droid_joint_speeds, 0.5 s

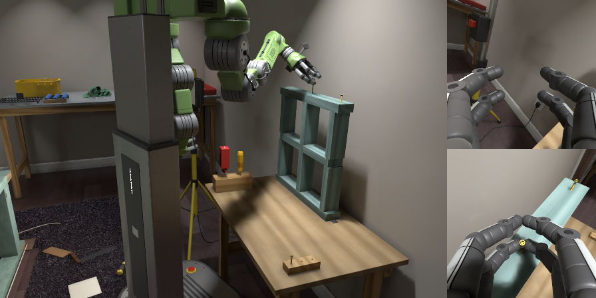R joints -28 43 47 29 59 150 -80, 649 -122 567, 25 -76 -60, -95 -31 -1, 0, tips 19 -5 147, 18 8 147, -18 9 147, -18 -8 147. L joints 82 -51 27 82 -94 71 144, 317 376 213, 90 43 -6, 42 -84 33, 46, tips 18 31 147, 18 -31 146, -18 -31 146, -18 31 147. Torso joints 689. Base. Camera -623 -1039 743, 60 73 -31, 77 -64 1

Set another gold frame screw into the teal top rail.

[0.00, -0.02, -0.01, 0.02, 0.01, -0.01, 0.02, 1.00, 0.000, 0.000, 0.000, 0.000, 0.000, 0.000, 0.000, 0.000, 0.000, 0.000, 0.000, 0.000, 0.00, 0.00, 0.00, 0.00, 0.00, 0.00, 0.00, 0.63, 0.000, 0.000, 0.000, 0.000, 0.000, 0.000, 0.000, 0.000, 0.000, 0.000, 0.000, 0.000, 0.000, 0.000, 0.000, 0.000]
